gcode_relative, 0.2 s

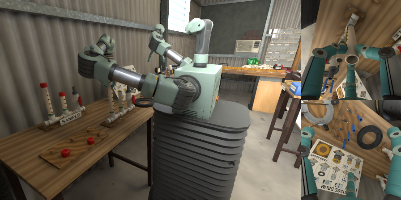R 462 -439 345, 0 0 -100, 0 100 0, 142, tips 0 -82 147, 71 41 147, -71 41 147. L 505 117 247, 2 0 -100, 53 85 1, 17, tips 0 18 144, 12 -8 143, -15 -9 144. Base. Camera -128 761 482, 45 -82 -35, -87 -49 0

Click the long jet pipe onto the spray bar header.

T1 G91 G1 X0.5 Y0.0 Z-0.2
T2 G91 G1 X1.2 Y-0.6 Z8.5 A0.0 B0.0 C0.0 S36.3
